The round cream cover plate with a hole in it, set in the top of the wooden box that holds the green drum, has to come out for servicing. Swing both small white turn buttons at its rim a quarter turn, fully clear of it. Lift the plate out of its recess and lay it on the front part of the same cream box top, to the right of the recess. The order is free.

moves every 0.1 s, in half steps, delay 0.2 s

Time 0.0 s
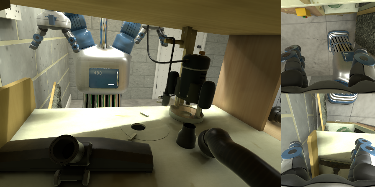C518 R421512407500600500596500527115t500428616i515570617m485570617e393420468 L513501462500600500404500473115t500572616i515429617m485429617e512408529

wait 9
R501500502500502500500
R508508504499512498500t500504500i500496500m500496500
R515518506496526498500t500507503i500494502m500494502
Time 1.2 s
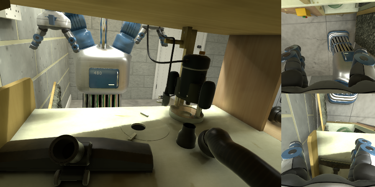C518 R421513407500600500597500526115t500428616i515570617m485570617e393420468 L513501462500600500404500473115t500572616i515429617m485429617e512408529

R526528508494540495500t500501500i500499500m500499500
R539538508491552492500t500503501i500498501m500498501
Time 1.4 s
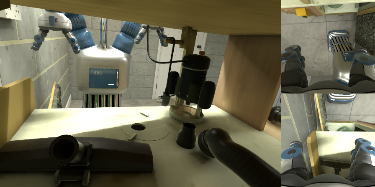C518 R423515407501600499599499517113t500431617i515567618m485567618e394420468 L513501462500600500404500473115t500572616i515429617m485429617e512408529

R549544505489562489500t500512503i500491502m500491502
R554548501489568486500t500501500i500499500m500499500
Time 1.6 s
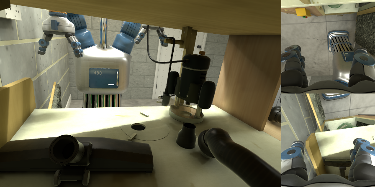C518 R427519408503600495600497497112t500432617i515567618m485567618e397421468 L513501462500600500404500473115t500572616i515429617m485429617e512408529

R559550498491570482500t500507502i500494502m500494502
R562550495490570480500t500494497i500504498m500504498
